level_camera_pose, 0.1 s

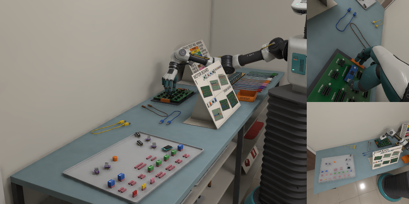R 109 657 2190, -1 100 0, -47 -1 -88, 53, tips 15 13 124, 24 81 126, 6 80 126, -10 40 66, -21 39 60. Base. Camera 722, 0 31 95, 100 0 0
R527664798499600500453499412053t500500500i500500500m500500500r500500500l500500500 B500500500

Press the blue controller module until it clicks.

R527664797499600499453499412033t500511500i500488500m500488500
